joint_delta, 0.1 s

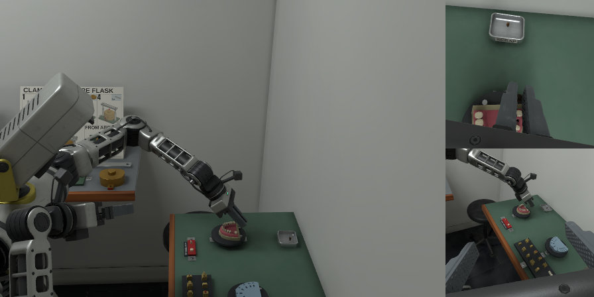R joints 68 40 -12 140 -82 83 2, 296 -68 366, 36 85 -39, 90 -20 38, 110. L joints 101 68 -111 101 -117 47 47, 563 359 86, 65 1 -76, 1 -100 0, 8. Torso joints 379. Camera 647 -926 975, -11 89 -44, 99 14 4

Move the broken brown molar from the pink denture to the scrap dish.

R498500500501499499499500 L484436489375544439446492 T501
